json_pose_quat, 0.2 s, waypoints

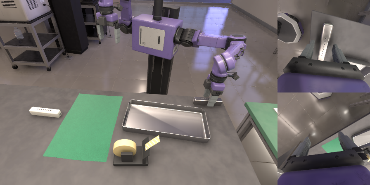R 517 -65 246, 0 0 -100, 0 100 0, 94. L 472 492 33, 0 0 -100, 90 44 0, 60. Base. Camera 1152 461 566, -67 -36 -65, -49 87 1
{"right": {"position": [0.517, -0.065, 0.246], "rotation": [0.000, 0.000, 1.000, 0.000], "gripper": 0.094}, "left": {"position": [0.472, 0.492, 0.033], "rotation": [0.001, -0.529, -0.849, 0.001], "gripper": 0.060}, "base": [0.000, 0.000, 0.000]}

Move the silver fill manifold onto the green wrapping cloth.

{"left": {"position": [0.472, 0.491, 0.020], "rotation": [0.000, -0.528, -0.849, 0.001]}}
